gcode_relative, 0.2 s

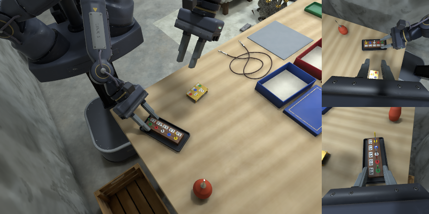R 511 90 26, 61 35 -71, 50 -87 1, 40. L 499 236 219, 20 -49 -85, -92 -38 0, 30. Camera 877 25 625, -55 17 -82, 43 89 -11

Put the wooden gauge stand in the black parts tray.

T1 G91 G1 X0.0 Y0.0 Z0.0 A0.2 B-0.1 C-0.2 S54.9
